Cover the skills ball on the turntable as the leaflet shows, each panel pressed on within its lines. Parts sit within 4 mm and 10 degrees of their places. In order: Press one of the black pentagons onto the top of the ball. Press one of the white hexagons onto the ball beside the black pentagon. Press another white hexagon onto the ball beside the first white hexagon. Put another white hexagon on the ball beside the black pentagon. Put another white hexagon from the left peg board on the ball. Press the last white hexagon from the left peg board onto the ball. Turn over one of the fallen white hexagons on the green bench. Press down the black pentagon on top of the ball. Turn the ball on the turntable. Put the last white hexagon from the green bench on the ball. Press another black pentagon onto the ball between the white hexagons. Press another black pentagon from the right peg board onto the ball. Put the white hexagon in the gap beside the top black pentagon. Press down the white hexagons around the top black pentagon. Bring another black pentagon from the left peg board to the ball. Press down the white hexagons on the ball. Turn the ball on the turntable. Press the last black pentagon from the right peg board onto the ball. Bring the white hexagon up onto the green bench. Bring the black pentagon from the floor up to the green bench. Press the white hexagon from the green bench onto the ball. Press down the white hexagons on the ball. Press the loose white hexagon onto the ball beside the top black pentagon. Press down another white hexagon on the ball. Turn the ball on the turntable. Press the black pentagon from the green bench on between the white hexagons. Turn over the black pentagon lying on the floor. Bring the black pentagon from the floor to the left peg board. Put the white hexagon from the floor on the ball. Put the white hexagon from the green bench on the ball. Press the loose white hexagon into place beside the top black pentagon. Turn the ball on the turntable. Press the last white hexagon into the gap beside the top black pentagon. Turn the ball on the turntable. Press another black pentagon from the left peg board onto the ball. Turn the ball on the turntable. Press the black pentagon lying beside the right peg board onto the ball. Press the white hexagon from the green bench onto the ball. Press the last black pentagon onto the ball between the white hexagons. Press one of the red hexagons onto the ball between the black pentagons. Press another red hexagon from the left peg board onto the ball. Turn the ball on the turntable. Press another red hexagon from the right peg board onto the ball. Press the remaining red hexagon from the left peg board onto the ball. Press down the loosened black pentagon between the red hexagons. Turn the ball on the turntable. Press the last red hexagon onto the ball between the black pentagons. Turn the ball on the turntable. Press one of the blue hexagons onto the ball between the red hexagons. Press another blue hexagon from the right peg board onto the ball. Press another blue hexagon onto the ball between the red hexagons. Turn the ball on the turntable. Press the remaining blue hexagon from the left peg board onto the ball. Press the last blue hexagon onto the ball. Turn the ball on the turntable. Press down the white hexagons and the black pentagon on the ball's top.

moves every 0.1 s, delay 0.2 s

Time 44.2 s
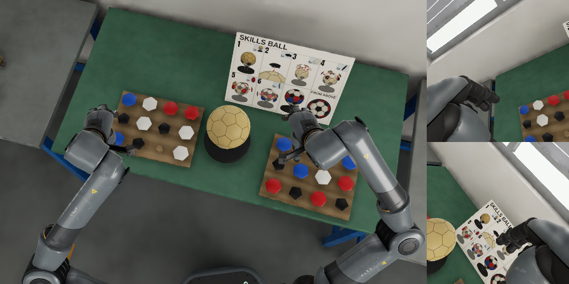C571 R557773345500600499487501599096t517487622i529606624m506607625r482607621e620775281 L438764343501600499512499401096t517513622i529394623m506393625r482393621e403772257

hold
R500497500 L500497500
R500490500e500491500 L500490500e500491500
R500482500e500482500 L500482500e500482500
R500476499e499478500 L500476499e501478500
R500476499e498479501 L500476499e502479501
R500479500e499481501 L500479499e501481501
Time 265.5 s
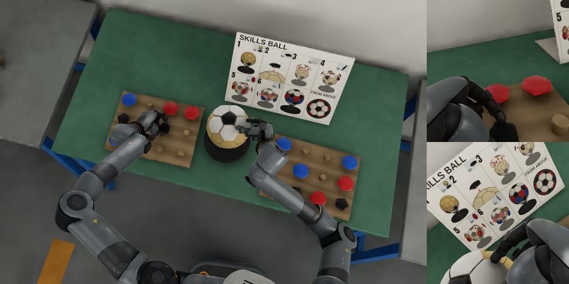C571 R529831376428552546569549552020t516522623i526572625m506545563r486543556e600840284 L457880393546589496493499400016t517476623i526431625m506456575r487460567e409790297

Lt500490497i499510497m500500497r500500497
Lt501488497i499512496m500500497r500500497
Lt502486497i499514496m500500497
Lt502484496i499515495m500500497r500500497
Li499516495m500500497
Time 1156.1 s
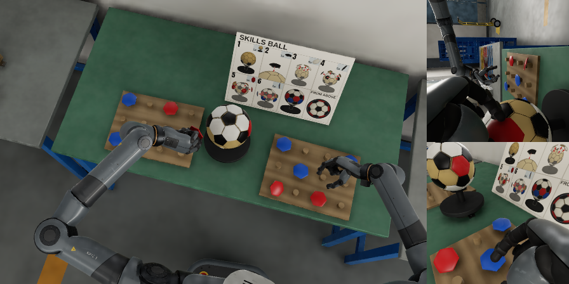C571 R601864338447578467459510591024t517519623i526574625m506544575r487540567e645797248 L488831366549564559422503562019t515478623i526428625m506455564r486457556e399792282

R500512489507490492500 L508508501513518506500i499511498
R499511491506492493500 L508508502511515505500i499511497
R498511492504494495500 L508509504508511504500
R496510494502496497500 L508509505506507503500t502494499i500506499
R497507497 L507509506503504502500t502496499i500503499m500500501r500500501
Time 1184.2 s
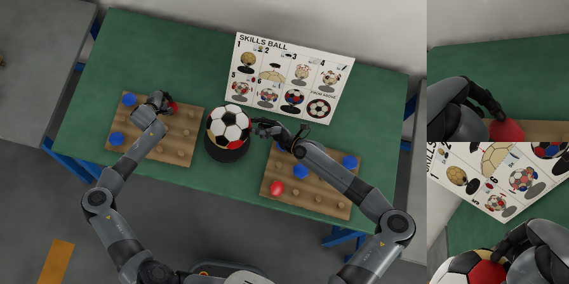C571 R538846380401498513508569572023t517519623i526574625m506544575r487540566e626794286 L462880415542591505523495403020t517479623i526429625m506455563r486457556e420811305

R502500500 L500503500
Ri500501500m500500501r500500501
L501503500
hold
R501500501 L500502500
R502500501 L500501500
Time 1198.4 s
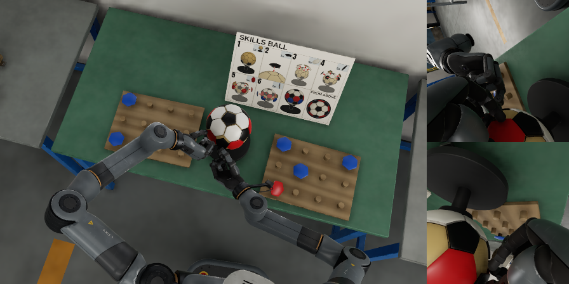C571 R509847357464459584446582517004t517532623i525561625m506544575r487540566e611846266 L500843369557551564442471576020t516479624i526430625m506455564r486457557e409775295

R500497500496500501500
R500496500496500501500
R500496500496500502500
R501497500497500502500 Lt501491498
R501497500497500501500 Lt501489498i499509498
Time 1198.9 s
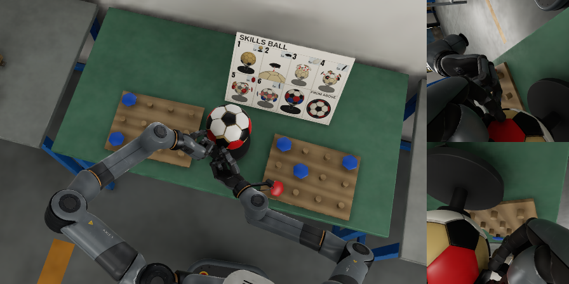C571 R509846358465465587444582511004t517532623i525561625m506544575r487540566e613843269 L500843369557551564442471576020t516479623i526429625m506455564r486457556e409775295

R500496500497500501500 Lt501493499i499506499
Li499505499r500500501
Lt501492499i499506499
Lt501494499i499505499
Lt501492499i499506499
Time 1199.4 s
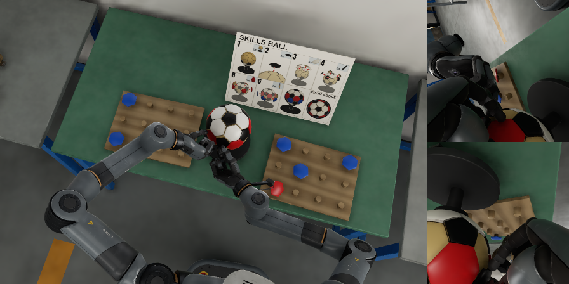C571 R509844358466468588443582507004t517532623i525561625m506544575r487540566e614840271 L500843369557551564442471576020t516479623i526429625m506455564r486457557e409775295

Lt501491498i499507498r500500499
Lt501490498i499509498
R501500500 Lt501489498
R501499500
R501499500 Lt501490498
Lt502489498i499510498
Lt502487498i499511497
Lt502486497i499513496
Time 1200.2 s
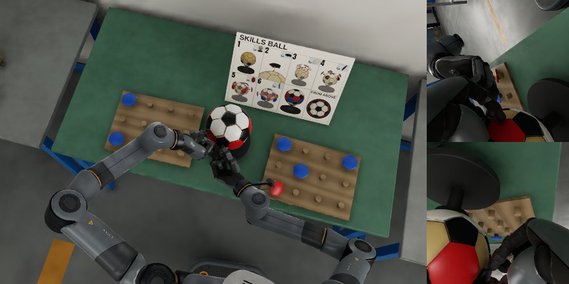C571 R509844358466468588443582507004t517532623i525561625m506544575r487540566e614840271 L500843369557551564442471576020t516479623i526429625m506455564r486457556e409775295

R501500500499500499500 Lt501488498i499510497
R501499500498500497500 Lt501490498i499508498
R501499500497500496500 Lt502488498i499510498
R502498500496499495500 Lt502485497i499513497
R503498500496498494500 Lt502483496i499515496
R503498500497498494500 Lt502487497i499512497
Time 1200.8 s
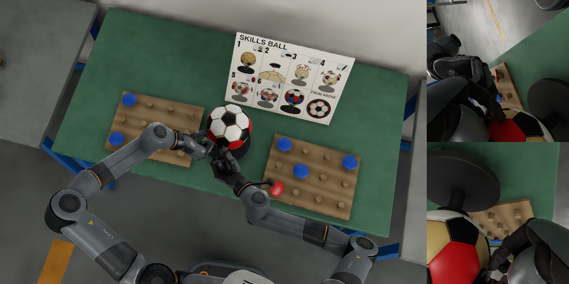C571 R509844358464471589446584505004t517532623i525561625m506544575r487540566e615837274 L500843369557551564442471576020t516479623i526429625m506455564r486457556e409775295

R502499500498499495500 Lt501489498i499510498
R502499500498499495500 Lt502488498
R502500500498499497500 Lt501490498i499509498
Lt501491499i499507498
Lt502493499i500505499
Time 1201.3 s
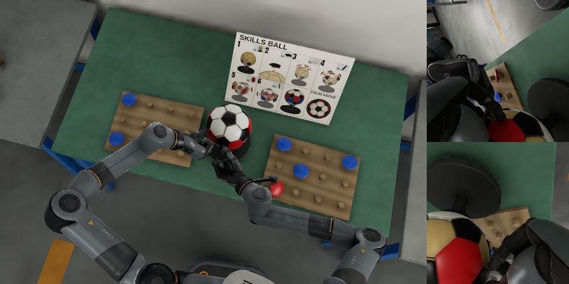C571 R510844358459480589455589499004t517532623i525561625m506544575r487540566e619827279 L500843369557551564442471576020t516479623i526429625m506455564r486457556e409775295

Lt501495499i500504499m500500501r500500501
Lt501493499i499505499
R500499500499500500500 Lt501494499
R500498501498500500500
R499498501497500500500 Lt501491499i499507499
R499499501497500500500 Lt501493499i499505499m500500499
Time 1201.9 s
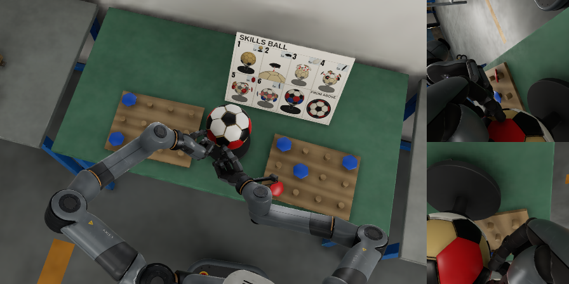C571 R511844358459482589455589498004t517532623i525561625m506544575r487540566e619826280 L500843369557551564442471576020t516479623i526429625m506455565r486457557e409775295

R500499501497500501500 Lt501492499i499506499
R500498500497501501500 Lt501494499i499505499
hold
Lt501493499
Lt501494499i500504499
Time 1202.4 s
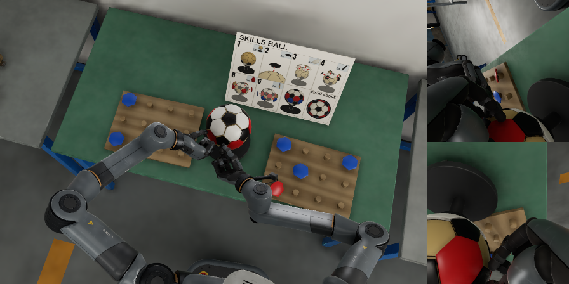C571 R510843358460486590455589493004t517532623i525561625m506544575r487540566e619823282 L500843369557551564442471576020t516479623i526430625m506455564r486457557e409775295

Lt501493499i499505499m500500501
Lt501492499i499506499
Lt501491498i499508498m500499500
Lt501489498i499509498m500500499r500500499
R501500501498499501500
R501499502494498502500 Li499510498
R501498502491498502500 Lt501491498i499508498
R501498502491497502500 Lt501489498i499509498
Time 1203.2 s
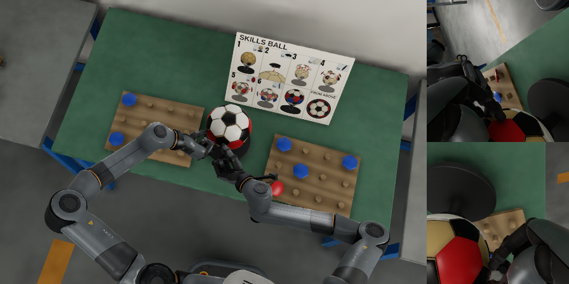C571 R510843358459488590454588490004t517532623i525561625m506544575r487540566e619823282 L500843369557551564442471576020t516479623i526430625m506455564r486457556e409775295

R501498502492497503500
R502498502493498502500 Lt502493499i500506499
R501499501495499501500 Lt502491499i500507498
Ri500500499 Lt501493499i499506499
R501500501 Lt501494499i500505499r500500501
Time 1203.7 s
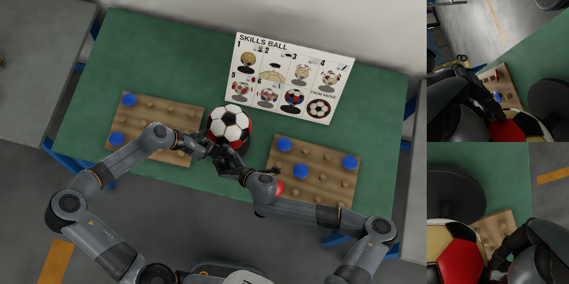C571 R510842359455500589451584476004t516532623i525561625m506544575r487540566e621814285 L500843369557551564442471576020t516479623i526430625m506455563r486457556e409775295

Lt501495499i500504499m500500502
Li500503499r500501502
R501500501498500501500t501501500m500500499 Lm500500503r500501502
R500499501495500502500m500500498r500500499 Lt501494499i499504499m500500501
R500498501494499502500 Lt501492499i499506499
R501499501493499502500 Lt501491499i499507499m500500498r500499499
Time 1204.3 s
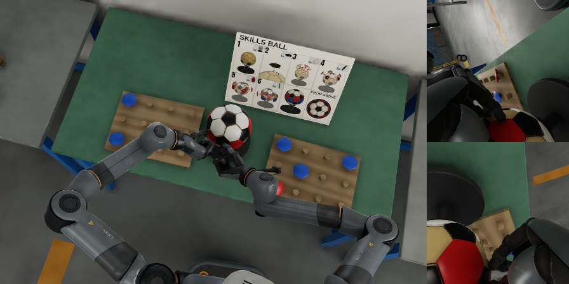C571 R511842359455502589450582473004t516532623i525561624m506544575r487540566e622812285 L500843369557551564442471576020t516479623i526429625m506455566r487458558e409775295

R500499502494499502500 Lt501492499r500499498
R500501503496499501500 Lt501491498
R501502503497500500500 Lt501492499m500500499
R501502503498500500500
Lt501491498
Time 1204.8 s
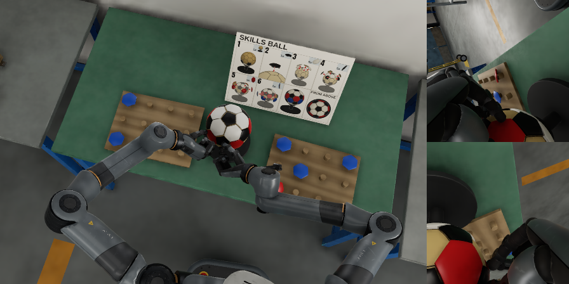C571 R511842359453509588448578465003t515533623i525561624m506544573r487540565e622807287 L500843368557551564442471576020t516479623i526430625m506455564r486457557e409775295

Lt501490498i499508498
hold
R501502503499500500500
R501502503497500501500
R501501504496500501500
R502502505495500501500
R502502505496500501500
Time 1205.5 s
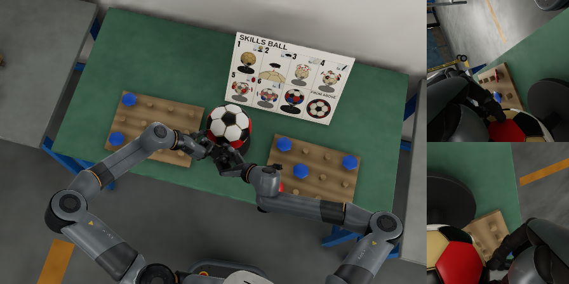C571 R511842359453510588448577463003t514533623i525561624m506544573r487540565e623805287 L500843368557551564442471576020t516480623i526430625m506455564r486457557e409775295

Re499500501
Lt501493499i499505499
Lt501496499i500502499m500500501r500500501
Lm500500502r500501502
Lm500500503
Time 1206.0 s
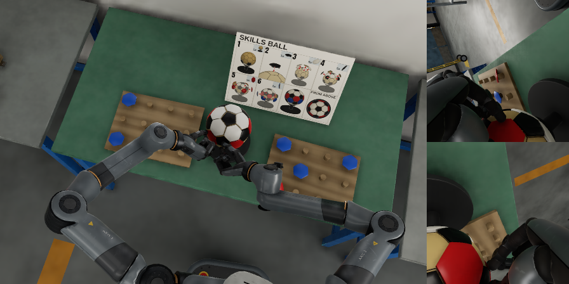C571 R511841359453513587447575460002t513534623i525561624m506544573r487540565e623804287 L500843368557551564442471576020t516479623i526430625m506455564r486457557e409775295

Lt501493499i499505499
R501503505499500500500 L500501502t501492499i499507499m500500499r500500499
R501504505 Lr500499499
R501504506498500500500 L499502502m500500498r500499498
R501504506497500500500
R502504506497500500500 Lm500500499
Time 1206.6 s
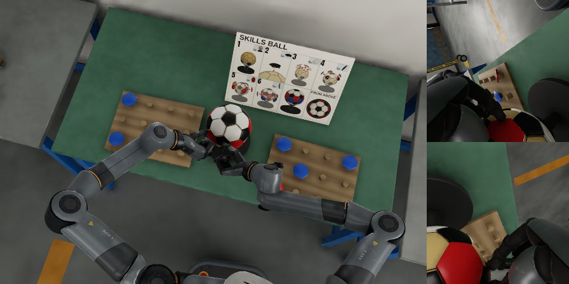C571 R511841359452513587447574460002t513534623i525561624m506544573r487540565e623804287 L500843368557551564442471576020t516479623i526429625m506455565r487458558e409775295

R502504506 L500501502
hold
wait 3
L500502503
hold
hold
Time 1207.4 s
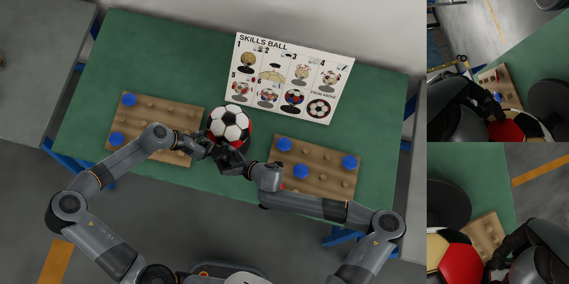C571 R511842359451514586447573458002t512534623i525561624m506544573r487540565e623802288 L500843368557551564442471576020t516479623i526429625m506455564r486457557e409775295

hold
R501504505500501499500
R501503504502502499500
R500503503504502498500
R499503501505501498500 L501501502
R499503500506501498500
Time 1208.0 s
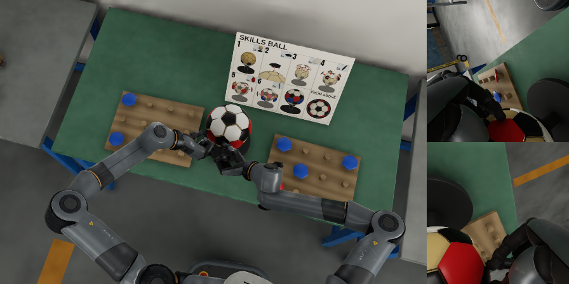C571 R511842359452513587447575460002t512534623i525561624m506544573r487540565e623804287 L500843369557551564442471576020t516479623i526429625m506455564r486457557e409775295

R500502500505501498500
R501502500505501499500 Lt502491499i500508498
R501501500506501499500 Lt502489498i499510497
R500503499508502497500 Lt502488498i499512497
R499504499511502496500 Lt502486498i499513497
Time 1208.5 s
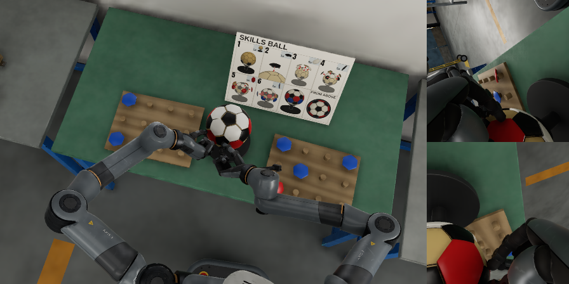C571 R511842359454505589449580469003t515533623i525561624m506544573r487540565e622810286 L500843369558551564442471576020t516479623i526429625m506455564r486457557e409775295

R499505499513502496500 Lt503483497i499516496
R499505498514503496500
R499503498511503497500i500501500m500500501r500500501 Lt502485496i499515496
R499501499506502499500 Lt502487497i499513497
Rm500501500r500501500 Lt502489498i499511498
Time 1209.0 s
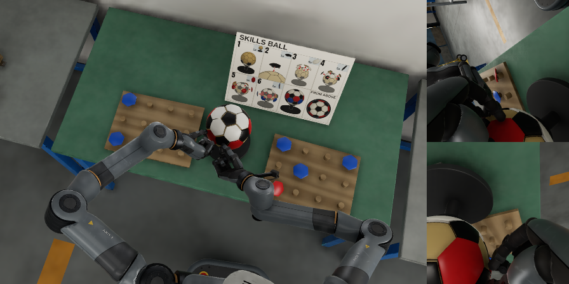C571 R510843358458490590455588489003t517533623i525561624m506544573r487540565e620821283 L500843369557551564442471576019t516478624i526429625m506455564r486457557e409775295

Rm500500499r500500499 Lt502490498
Rr500500499 Li499510498
Lt502491498i499509498
R500501500 L501501501t502493499i500507498
R501501498 L500501500
R501501495 L498500500t502492499
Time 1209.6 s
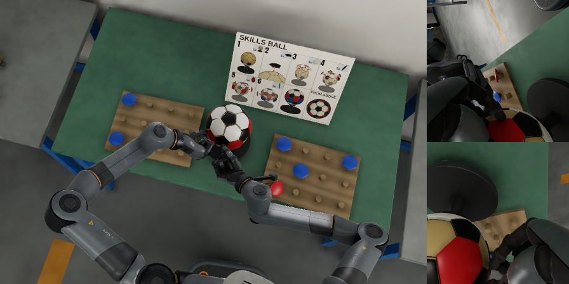C571 R510843358459485590455589494003t517533623i525562624m506544573r487540565e619824282 L500843369557551564442471576020t516478623i526429625m506455564r486457557e409775295

R501501492 L497499501499501500500t502491498i500508498
R501500489 L498499502499502500500t501493499i499507499
R502500487 Lt501494499i499505499
R502501486 L501500501i499506499
R502501488 L502500501
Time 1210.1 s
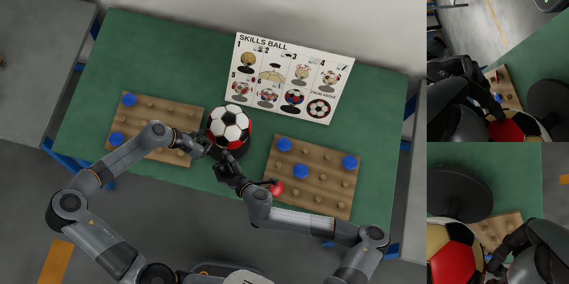C571 R511844354459485590455589494003t517533623i525562624m506544573r487540565e620825280 L499843369559552562443471577020t516479623i526429625m506455564r486457557e409775295

R501501491
hold
Lm500500501r500500501
hold
hold
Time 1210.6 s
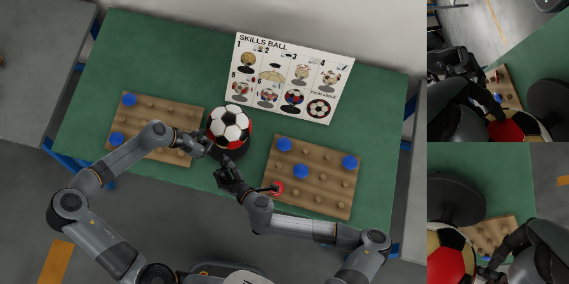C571 R511844349459486590455589494003t517533623i525562624m506544573r487540565e622826277 L499843369559552562443471577020t516479623i526429625m506455564r486457557e410775296

hold
hold
L500499499
hold
hold
Li499505499
hold
hold
L501500500
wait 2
L501500500
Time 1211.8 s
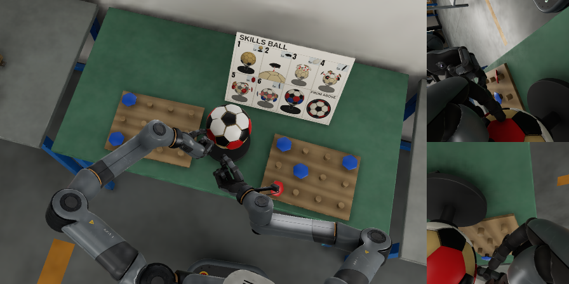C571 R511844349459486590455589494003t517533623i525562624m506544573r487540565e621826277 L500843369559552562443471577020t516479623i526429625m506455565r486457558e410775295

hold
Li499506499
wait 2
R501500500 Li500505499
L500500499
Lt501495499
L501500499
R500499499 L500500499500499500500
L501500499
L501500500
R500500500 L501500501t501493499i499505499
hold
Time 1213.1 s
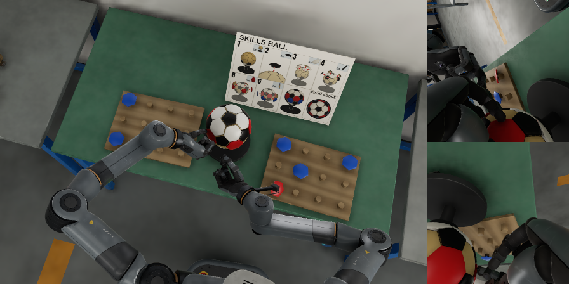C571 R511844349459486590455589494003t517533623i525562624m506544573r487540565e622826277 L500843369558552563443471577020t516479623i526430625m506455565r486457558e409775295

Lt501492499i499507499m500500499r500500499
Lt501493499i499506499
Lt501491498i499507498
Li499508498
L501501500502502496500t501492499i499506499
L500502500505505492500t501494499i500505499
L500502500506506490500i500504499m500500501r500500501
L500502501505505491500t501495499i500502499m500500502
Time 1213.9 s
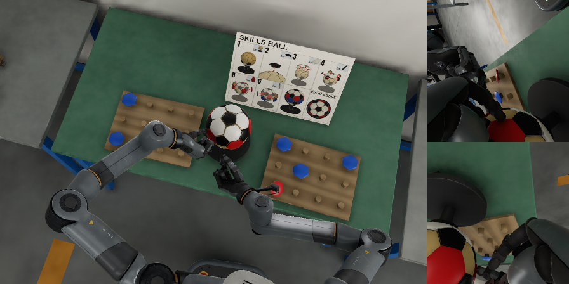C571 R511844349459485590455589494003t517533623i525562624m506544573r487540565e622826277 L500843369560550563443472577020t516479623i526430625m506455564r486457557e409776295

L500501501503503494500t501496500i500501500m500500503r500501503
L501500500t501497500m500500503r500501503
R501500500 Lt501498500i500501500m500501503r500501503
Lm500501503r500501503
Lt500498500m500500503
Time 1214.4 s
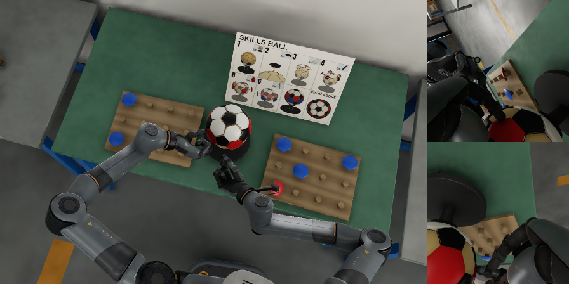C571 R511844349459486590455589494003t517533623i525562624m506544573r487540565e622826277 L499844369570537561445474579020t516479623i526429625m506456567r487458559e407781294

Lt500499500i500499500m500500503r500501503
R500500500 L501500500t501500500m500500504r500501504
Lt500501500i500498500m500500504r500500504
Lm500500503r500500503
Li500497501m500500502
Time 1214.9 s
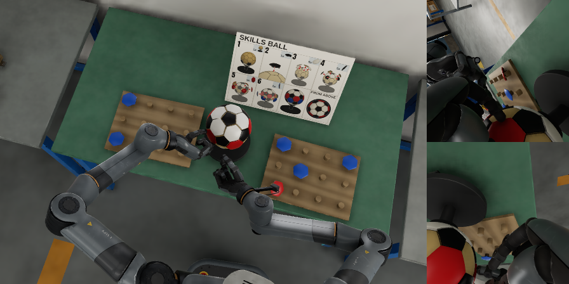C571 R511844349459486590455589494003t517533623i525562624m506544573r487540565e622826277 L499844369570537561445474579020t517480624i526429624m506456572r487460565e407781294

L501500500
hold
L502500501
L503501501i500499500
L504501502
L505501503t501500500
L505501503
L506501504
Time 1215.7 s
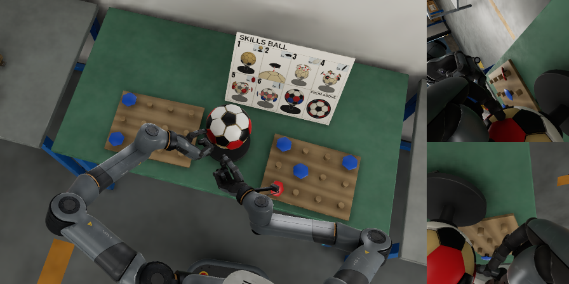C571 R511844349459485590455589494003t517533623i525562624m506544573r487540565e622826277 L500844369570537561445474579022t516481624i526427625m506456575r487460567e408781294

R502501501
hold
L506501503
R502500501 Lt500499500
L505501503500501500500
L504501502t500498500
L503500501
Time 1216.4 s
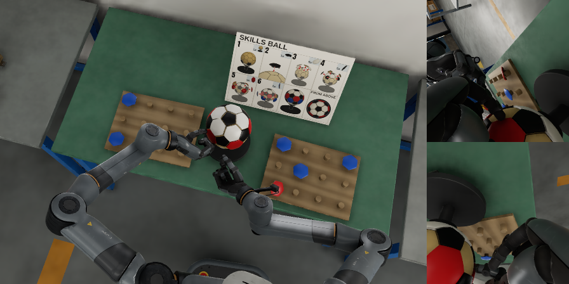C571 R511844349459485590455589494003t517533623i525562624m506544573r487540565e622826277 L500844369570537561445473579023t517481623i526427625m506456575r487460567e408781295

L501500500500500500500
L500500499
R500500500 L499499499t500498500
L498499499
hold
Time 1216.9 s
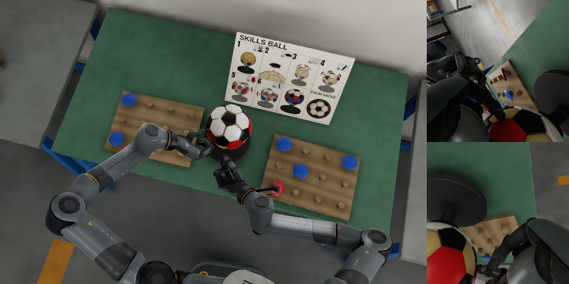C571 R512844349459486590455589494003t517533623i525562624m506544573r487540565e622826277 L500844369570537561445473579023t517481624i526426625m506456575r487460567e407781294

R500500500 Lt500498500i500501500
R499500500 L499500499
hold
R500500500 Lt500501500
R502500500499501500500t500497500i500503500
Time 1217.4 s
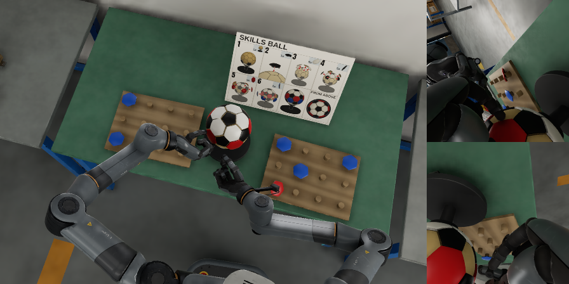C571 R511844349459485590455589494003t517533623i525562624m506544573r487540565e622826277 L499843369570537561445473579021t517479624i526427625m506456575r487460567e407781294

R504500499497501501500t500490501i501509501m500500501r500500501 L498500499
R505500499494502502500t500486500i501512501m500500502r500500502 L496499497
R506501498492503503500 L495498496
R507501498489504504500 L493498495500499500500
R508501498487505505500 L491497493499498499500
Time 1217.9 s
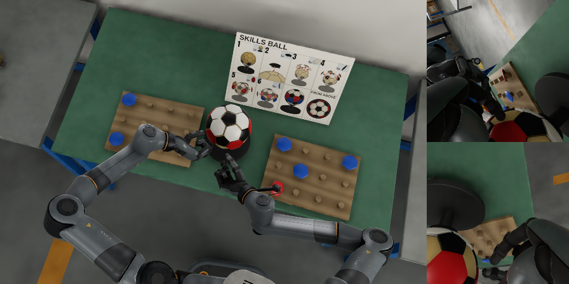C571 R513844349462490592453588490018t517523624i526571625m506544574r487540566e622825277 L498843368570537561445473579022t517480624i526427625m506456575r487460567e406781293

R511501498485506505500 L490494492496495498500
R513501498483506505500 L491492492494491497500t500503500i500498500
R515502498483506506500 L494490493491486497500t500508500i501492500
R517503498483507506500 L497489495489483496500t500513500i501487500
R519504497482507506500 L500488498488481494500t500517500i502484500
